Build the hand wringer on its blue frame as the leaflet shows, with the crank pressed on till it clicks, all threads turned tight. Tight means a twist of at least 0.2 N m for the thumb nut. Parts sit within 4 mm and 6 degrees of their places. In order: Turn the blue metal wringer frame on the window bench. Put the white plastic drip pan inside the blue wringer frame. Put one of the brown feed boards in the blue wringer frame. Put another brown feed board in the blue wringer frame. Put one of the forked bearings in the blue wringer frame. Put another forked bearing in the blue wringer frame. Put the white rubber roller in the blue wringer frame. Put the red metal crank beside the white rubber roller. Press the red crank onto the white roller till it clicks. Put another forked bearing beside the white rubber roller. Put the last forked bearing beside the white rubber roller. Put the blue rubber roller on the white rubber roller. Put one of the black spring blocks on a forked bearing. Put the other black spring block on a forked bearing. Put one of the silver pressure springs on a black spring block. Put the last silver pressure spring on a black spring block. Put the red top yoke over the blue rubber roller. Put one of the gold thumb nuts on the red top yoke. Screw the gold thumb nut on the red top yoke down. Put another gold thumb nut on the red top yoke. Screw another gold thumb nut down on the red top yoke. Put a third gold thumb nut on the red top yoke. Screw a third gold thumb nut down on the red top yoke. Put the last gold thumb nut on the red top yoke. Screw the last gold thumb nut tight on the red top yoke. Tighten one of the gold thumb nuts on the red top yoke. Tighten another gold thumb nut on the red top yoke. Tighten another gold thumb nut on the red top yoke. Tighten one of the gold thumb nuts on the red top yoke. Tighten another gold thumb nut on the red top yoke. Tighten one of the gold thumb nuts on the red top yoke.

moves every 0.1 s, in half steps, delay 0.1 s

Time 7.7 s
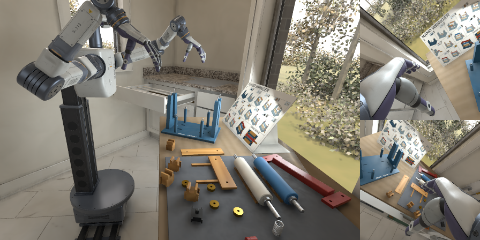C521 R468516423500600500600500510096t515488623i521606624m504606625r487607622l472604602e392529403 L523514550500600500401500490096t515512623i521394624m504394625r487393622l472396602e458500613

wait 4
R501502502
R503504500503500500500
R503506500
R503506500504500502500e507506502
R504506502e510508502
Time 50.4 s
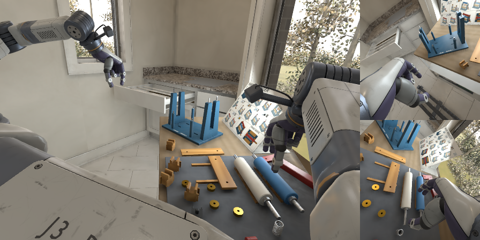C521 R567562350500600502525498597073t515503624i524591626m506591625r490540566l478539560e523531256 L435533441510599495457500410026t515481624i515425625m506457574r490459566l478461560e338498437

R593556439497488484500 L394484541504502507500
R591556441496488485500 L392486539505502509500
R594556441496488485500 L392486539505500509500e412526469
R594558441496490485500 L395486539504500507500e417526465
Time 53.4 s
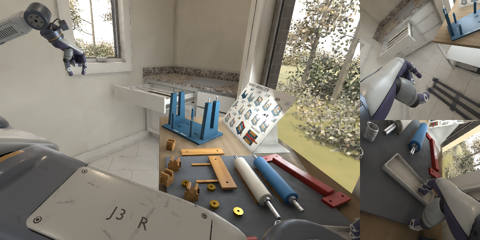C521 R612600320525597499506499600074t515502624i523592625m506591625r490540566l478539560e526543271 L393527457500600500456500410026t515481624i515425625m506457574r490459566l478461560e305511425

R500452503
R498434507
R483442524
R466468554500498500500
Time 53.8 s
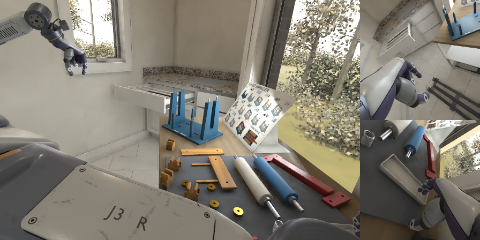C521 R612591321525597499506500600074t515502624i524591625m506591625r490540566l478539560e527540268 L393527457500600500456500410026t515481624i515425625m506457574r490459566l478461560e305511425

R458494566500496500500
R463506559
R477504535500498500500
R490502516
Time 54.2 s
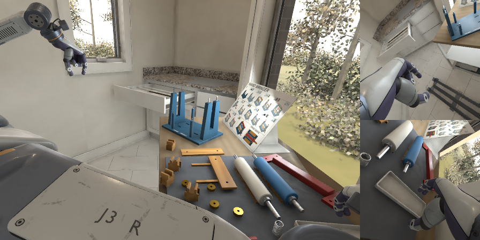C521 R605590332525597499504500600074t515502624i524591625m506591625r490540566l478539560e526540267 L393527457500600500456500410026t515481624i515425625m506457574r490459566l478461560e305511425

hold
hold
hold
R495516507
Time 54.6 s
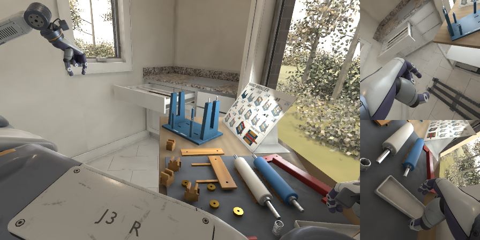C521 R605590333525597499504500600074t515502624i524591625m506591625r490540566l478539560e526540267 L393527457500600500456500410026t515481624i515425625m506457574r490459566l478461560e305511425

R490530510500502500500e502500499
R490544513e498506501
R495544509500502500500
R497542505
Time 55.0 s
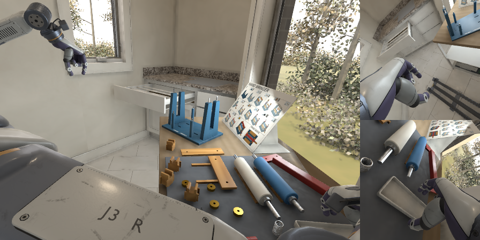C521 R603596335525597498505500600074t515502624i524591625m506591625r490540566l478539560e526541267 L393527457500600500456500410026t515481624i515425625m506457574r490459566l478461560e305511425

R498534501
R500520500
R500508500
hold
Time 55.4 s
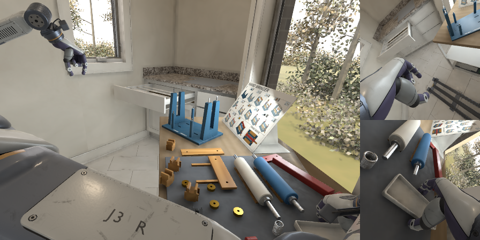C521 R603601335525597499505500600074t515502624i524591625m506591625r490540566l478539560e526543268 L393527457500600500456500410026t515481624i515425625m506457574r490459566l478461560e305511425

hold
Rt500506500i500495500m500495500
hold
Rt500506500i500495500m500495500
Rt500505500i500495500m500495500
